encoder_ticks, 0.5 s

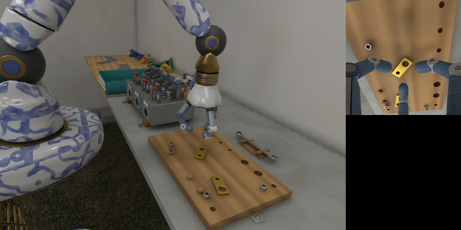R joints 1 31 -20 109 16 43 9, 480 -126 58, 0 1 -100, 77 -63 0, 43, tips 0 -30 133, 26 15 133, -25 15 132. Torso joints 515. Base. Camera 163 -577 354, 41 82 -41, 90 -43 4
2058,2401,1821,3289,2227,2534,2155,43,0,-30,133,26,15,133,-25,15,132,515,0,0,2048

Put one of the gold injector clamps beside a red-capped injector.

2103,2459,1821,3284,2258,2487,2149,43,0,-30,133,25,15,133,-25,15,132,515,0,0,2048
